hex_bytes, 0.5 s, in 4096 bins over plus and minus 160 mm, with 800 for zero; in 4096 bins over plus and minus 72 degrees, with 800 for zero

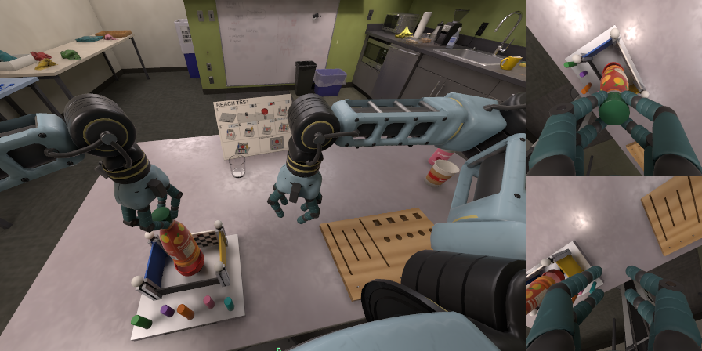R 69 364 253, -2 100 0, 94 1 -34, 30, tips 19 -23 131, 19 23 131, -19 23 131, -19 -23 131. L -220 352 227, -1 100 0, 34 0 94, 16, tips 19 16 130, 19 -16 130, -19 -13 130, -19 12 130. Base. Camera 1425, 0 71 71, 100 0 0

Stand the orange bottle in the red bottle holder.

8978798ED800800800B97800800800800800800800800800800800800809809812800800800FEF80080080080080080080080080080080080D800800800
